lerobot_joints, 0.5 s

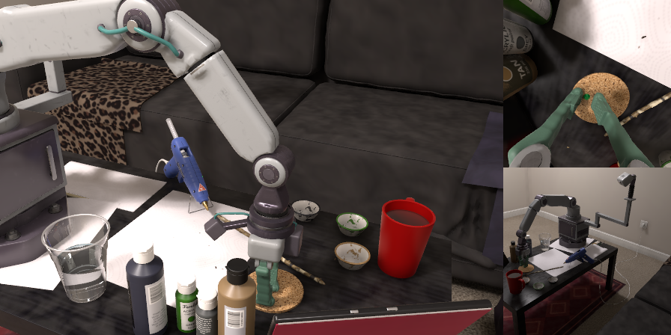R joints -4 73 68 0 39 -4, 514 34 22, 0 1 -100, -12 99 1, 17. Camera 678 -470 502, -33 83 -45, 92 38 3
{"j1.pos": -3.6, "j2.pos": 73.4, "j3.pos": 67.8, "j4.pos": 0.5, "j5.pos": 38.8, "j6.pos": -3.6, "grip.pos": 17}

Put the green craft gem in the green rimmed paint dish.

{"j1.pos": -8.7, "j2.pos": 72.5, "j3.pos": 70.6, "j4.pos": 0.5, "j5.pos": 36.8, "j6.pos": -10.5, "grip.pos": 17}
